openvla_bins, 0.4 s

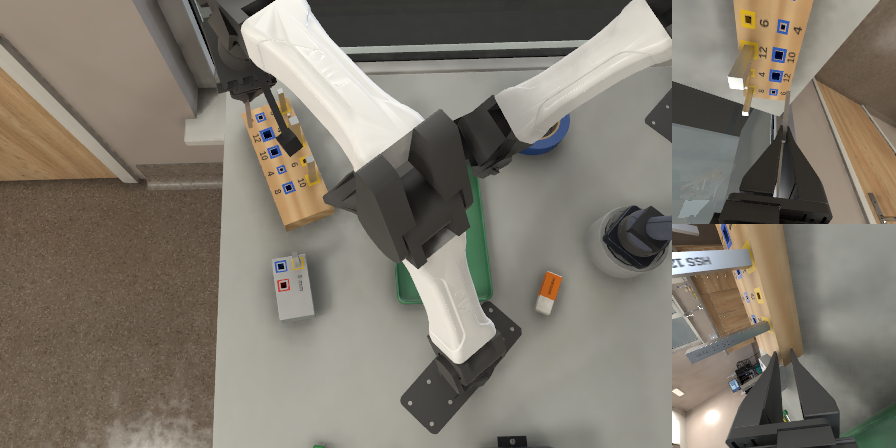R -4 -41 825, -75 45 48, 55 3 83, 17. L -126 -179 769, -24 -3 97, -93 31 -22, 5. Camera 812, -1 -29 -96

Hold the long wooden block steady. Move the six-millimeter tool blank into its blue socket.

128 128 128 128 128 128 54 128 108 138 123 125 131 0
